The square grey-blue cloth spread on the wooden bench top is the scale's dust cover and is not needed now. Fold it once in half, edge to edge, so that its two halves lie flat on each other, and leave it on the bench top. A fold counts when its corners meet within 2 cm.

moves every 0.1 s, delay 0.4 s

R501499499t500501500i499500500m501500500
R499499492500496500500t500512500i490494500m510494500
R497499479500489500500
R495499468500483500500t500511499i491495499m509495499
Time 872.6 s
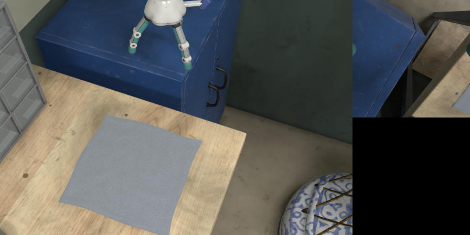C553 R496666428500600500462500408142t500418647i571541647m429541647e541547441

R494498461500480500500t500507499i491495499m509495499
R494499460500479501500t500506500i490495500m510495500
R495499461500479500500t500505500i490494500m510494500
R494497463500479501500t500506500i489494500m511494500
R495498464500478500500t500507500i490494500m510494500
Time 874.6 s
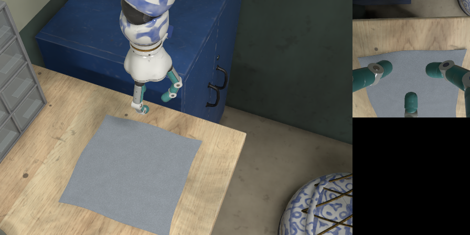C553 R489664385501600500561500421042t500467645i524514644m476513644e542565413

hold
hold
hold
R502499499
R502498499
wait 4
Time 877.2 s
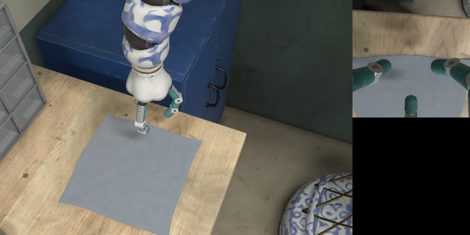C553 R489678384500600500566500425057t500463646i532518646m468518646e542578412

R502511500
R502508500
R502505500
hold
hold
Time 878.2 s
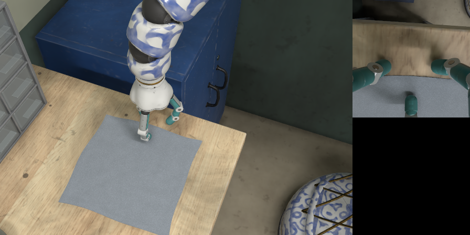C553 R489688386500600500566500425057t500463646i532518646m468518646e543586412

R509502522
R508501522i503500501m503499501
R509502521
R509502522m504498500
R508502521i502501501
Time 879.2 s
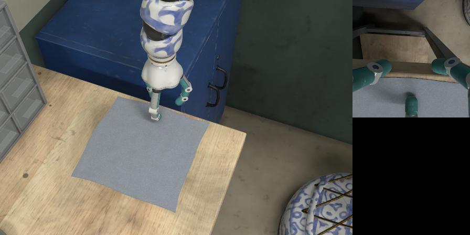C553 R495688402499600499566500425059t500463646i533519647m467520646e542576425

R503505505479500507500e509503545
R502506503478501507500m499501499e511513547
R500506503478501508500e517525552
R499506499479501507500m498502500e520533550
R499504496482500506500
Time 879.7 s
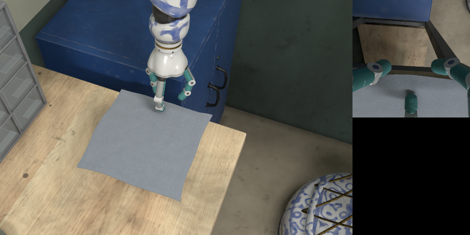C553 R497689406494598481567490426056t500463646i532518647m470516647e545573440

R496502490488500505500
R494498488494500503500m499500500
R496495486501500500500
R497492486506500498500
R497488488512500496500
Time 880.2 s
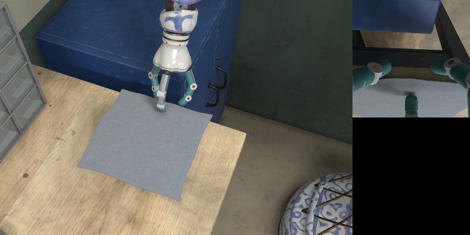C553 R496691406486589457568477430057t500463646i532518647m469518647e550582455

R497486489516500495500e480467454
R495485489518500495500e479467448
R496488488517500495500
R496492488514500495500
R496495488512500496500t500501500
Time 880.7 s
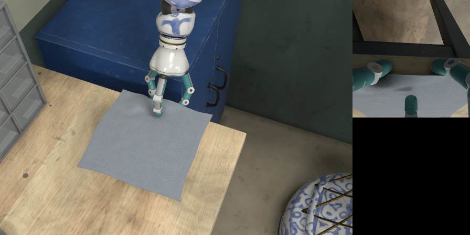C553 R495689401488592462567479429058t500463646i532518647m468518647e549581451

hold
hold
hold
hold
hold
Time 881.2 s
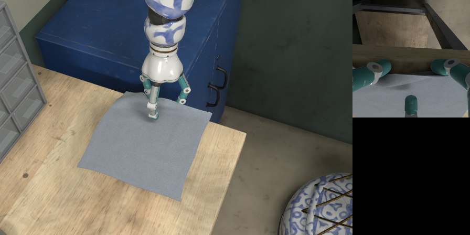C553 R493686397494598481566490426058t500463646i532518647m468518647e541570433

R501499499
hold
R503499502499501501500
R506500508498503501500
R508501514495503502500
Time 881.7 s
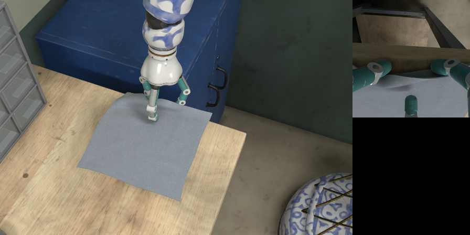C553 R493686397495598483566491426058t500463646i532518647m468518647e540570429

R508503519493503503500
R508505521490501504500e513509541
R508508521487500505500e516516549
R508509518484500506500e520523555
R505510514482500507500e523532558
R504508509483500506500e521534551
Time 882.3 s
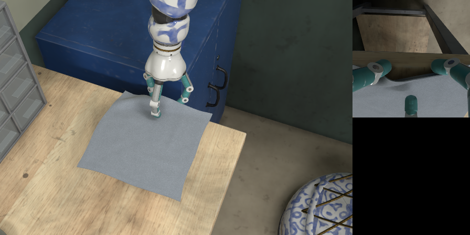C553 R495686400492598479564489424058t500463646i532518647m468518647e543569434

R502504505488500504500e514524535
R501502502
R501501500497500501500
hold
hold
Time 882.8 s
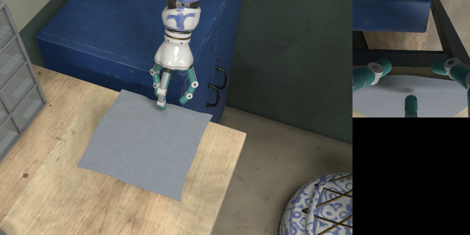C553 R497690407484589458566478428058t500463646i532518647m468518647e551580457

R501503498493500503500
R500506496488500505500e514531525
R499507494484500506500e517539528
R497505491485500506500e514538522
R495502488e509529510
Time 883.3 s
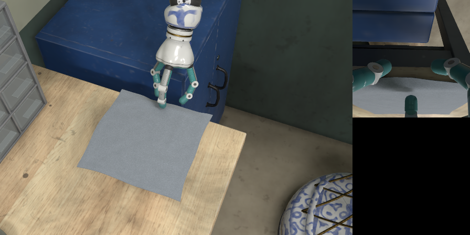C553 R497691408483587455566476429058t500463646i532518647m468518647e552582459

R496501485e503518499
R496498487500501500500
R497495491504501499500
R498491493509500497500
R499488494514500495500
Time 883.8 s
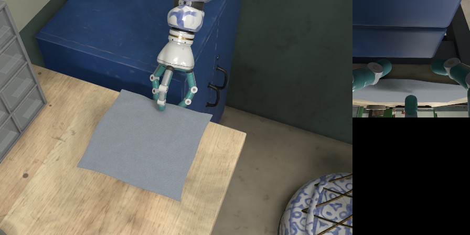C553 R496693405478577440568468434058t500463646i532518647m468518647e558594467

R499487493518500493500e477455459
R498485493521500492500e477454451
R498486492521500492500
R497487491520500493500e476462444
R497489489518500494500e480472448
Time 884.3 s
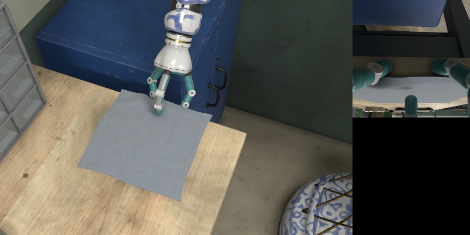C553 R495691401480582446567471432058t500463646i532518647m468518647e554588461

R496491489516500494500e482481454
R497496488514500495500e485489458
R498499490512500496500
R499501493
hold
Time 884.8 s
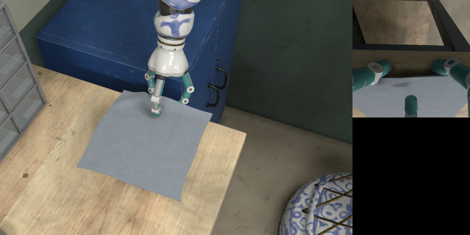C553 R494686400489595469564483425058t500463646i532518647m468518647e545572441

R500499499
hold
hold
hold
Rt500505500i495497500m505497500
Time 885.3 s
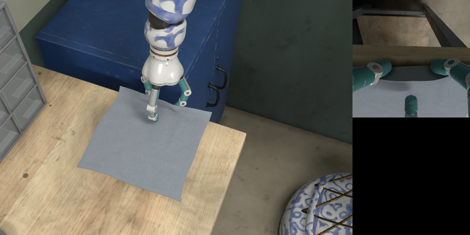C553 R493686397494598483564491423058t500463646i532518647m468518647e541569428

R501499499
Rt500505500i495497500
Rt500505500i495497500m505497500
Rt500505500i495497500m505497500
Rt500505500i495497500m505497500
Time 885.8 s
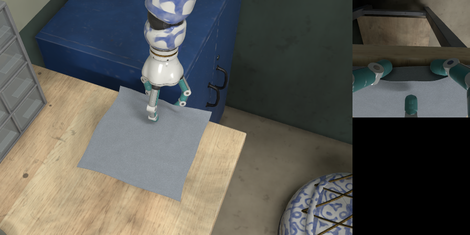C553 R493686397494598483564491423053t500466646i530517647m470517647e541569428

Rt500505500i495497500m505497500
Rt500505500i495497500m505497500
Rt500505500i495497500m505497500
Rt500505500i495497500m505497500
Rt500505500i495497500m505497500
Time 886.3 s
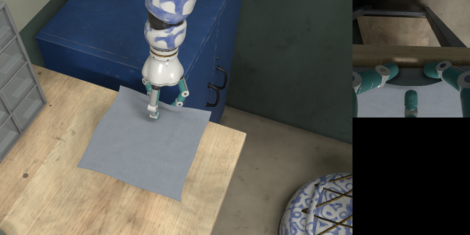C553 R493686397494598483564491423037t500473646i523513647m477513647e541569428

Rt500505500i495497500m505497500
Rt500505500i495497499m505497499
Rt500505500i495497499m505497499
Rt500505500i495497500m505497500
Rt500505500i496498500m504498500
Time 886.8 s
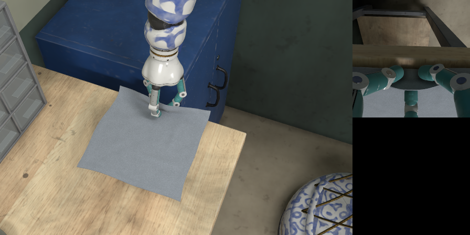C553 R493686397494598483564491423021t500481646i516509647m484509647e541569428

Rt500505500i496498500m504498500
Rt500505500i495497500m505497500
Rt500505500i495497500
Rt500505500i495497500m505497500
Rt500506499i493496499m506497499
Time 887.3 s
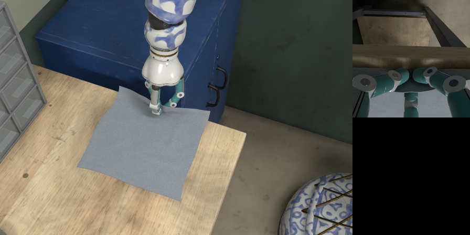C553 R493686397494598483564491423006t500489647i509505647m491505647e541569428

Rt500507499i493496498m508496498
Rt500507497i491495495m509495495
Rt500517491i480488486m521488486
Rt500525484i470483476m530483476
Rt500528482i467481472m533481472
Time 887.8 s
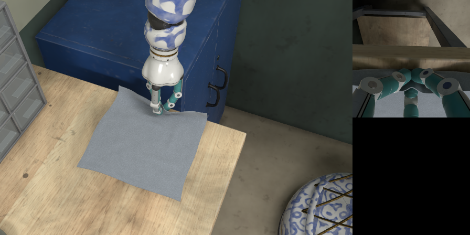C553 R493686397494598483564491423001t500492648i507504649m492504649e541569428

Rt500527482
hold
R500499498
R499494495499500500500
R498489490497500501500
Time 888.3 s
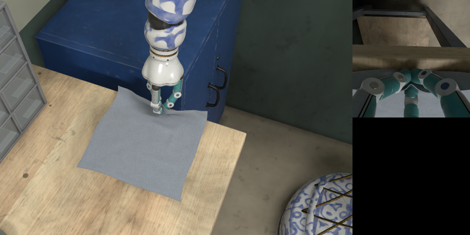C553 R493686397494598483564491423000t500493648i505501648m493504649e541569428

R496485485495500502500
R494484480493500503500
R492486476491500503500
R491488471490500503500
R490491468489500504500
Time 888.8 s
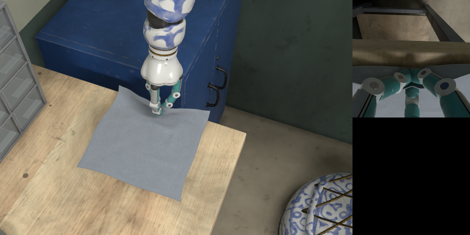C553 R492683394493598481564490424000t500494648i506501648m493505649e541568428

R488493465488500505500
R488497465487500505500
R488501465487500505500e506532503
R489504465487500505500e505536501
R490508467488500505500
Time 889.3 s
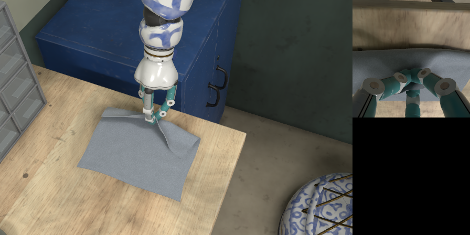C553 R489679383489595470564484425000t500494648i506501648m494506649e543570430

R491510470489500504500
R492513474491500504500
R494516480493500503500
R495516484494501503500
R497512490
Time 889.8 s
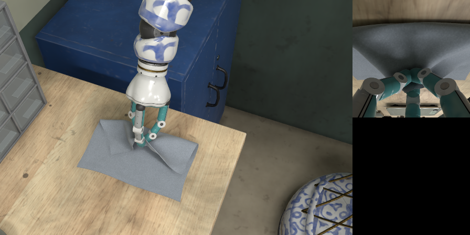C553 R483680367483586453566475429000t500494648i506501648m494506649e545585429

hold
R500502499
R501500499499500501500
hold
hold
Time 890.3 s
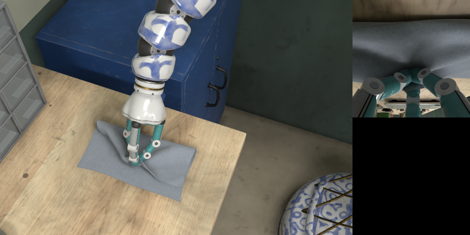C553 R481685361481582447566471431000t500494648i506501648m494506649e548598426

hold
hold
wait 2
R503489507
R505479514
R506470522e498465528
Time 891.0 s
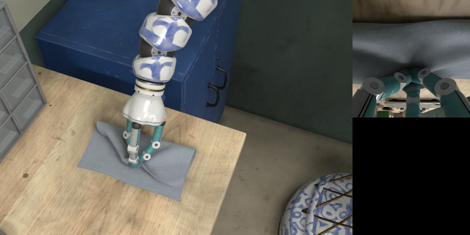C553 R481685361480582446567471431000t500494648i506501648m494506649e549600426

R508467525e501463530
R508472528500497500500
R511482529500493499500
R510496531500487499500
R512511531500483499500
R513523530500481499500
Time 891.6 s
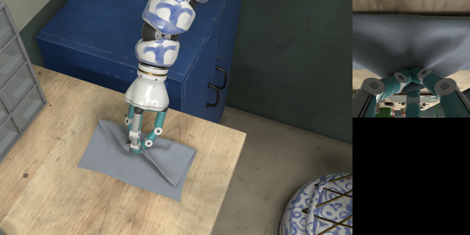C553 R482677366479581446567472431000t500494648i506501648m494506649e549590434

R513528528500481500500
R512525524500483500500
R510521519500486500500
R508514511500491500500
hold
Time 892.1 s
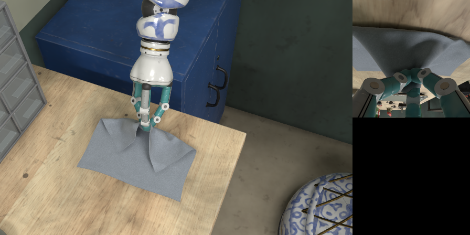C553 R487677379489582444577471443000t500494648i506501648m495506649e550593444

hold
R502500500
hold
R501500500
hold
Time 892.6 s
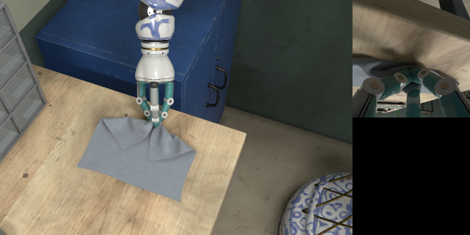C553 R490684386499582442586471458000t500494648i506501649m495507649e551603446

hold
R501500499
hold
R501500499
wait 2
R503499506500503500500
R506499512500507500500e510496516
R508498517500510500500e514493522
R508497518500511500500
R508497520500512500500
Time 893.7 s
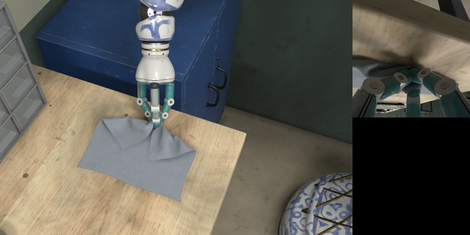C553 R490685386499582442586471458000t500494648i506501649m495507649e551603446

R510498522500512500500
R510497525500513500500
R512500527500514500500
R513504530500513500500
R513510530500511500500
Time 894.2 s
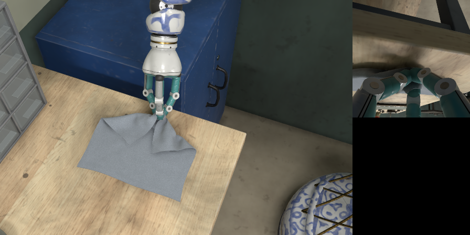C553 R493685393492582443580471447000t500494648i507501649m495507649e556600454

R511515525
R508519517
R504521509500501499500
R502520504
R502513500
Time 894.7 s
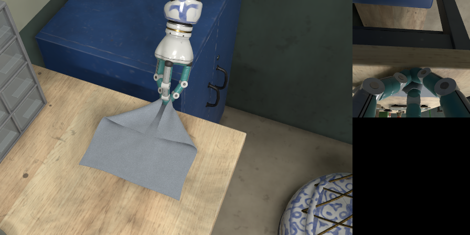C553 R497686405481582445569472433000t500494648i507501649m495507649e563594466

hold
hold
R500500500
hold
hold
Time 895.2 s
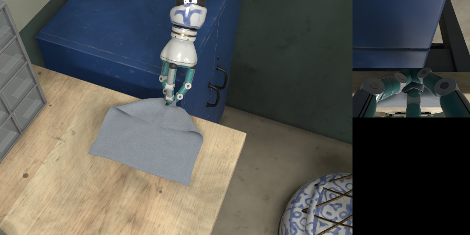C553 R499694409480582446567470432000t500494648i507501649m495507649e564599469

R500498499
R500489498
R500482497
R500483497
hold
R501496498
hold
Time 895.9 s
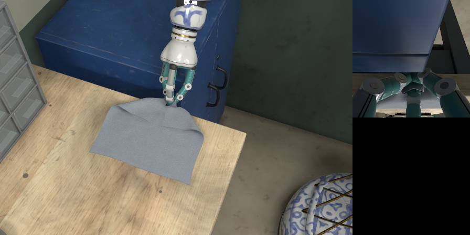C553 R499693409480582446567471432000t500494648i507501649m495507649e564599469

hold
hold
hold
hold
R500499498
R499498498
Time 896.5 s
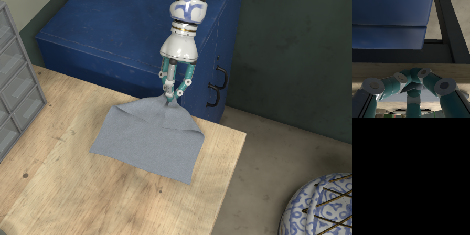C553 R499689409480582446567471432000t500494648i507501649m495507649e565595469

hold
R500499499
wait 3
R500495498t500524484i469485474m529479474
R500492497t500508493i485494488m514488487
R500489497t500483500i513510499m488503497
R501488495t500472500i523516499m474511498e493483499
R501487495t500475500i523517499m472512499
